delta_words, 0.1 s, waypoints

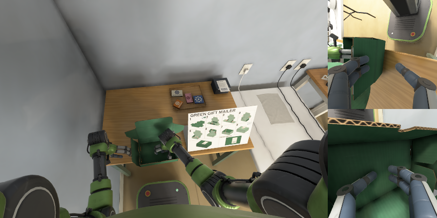R -27 995 268, -48 87 -10, -87 -48 -13, 25, tips 0 -21 145, 12 21 146, -12 21 147. L -230 904 224, 60 80 -4, -79 59 -13, 58, tips 0 38 145, 12 -38 146, -12 -36 147. Base. Camera 1023, 0 86 51, 100 0 0

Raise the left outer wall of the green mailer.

R right 2 down 10 near 2 tipaway 0 open 31t500469503i500499500m500500500 L right 43 down 4 away 7 cw 1 tipright 3t500500501i500500500m500499500 B500500500
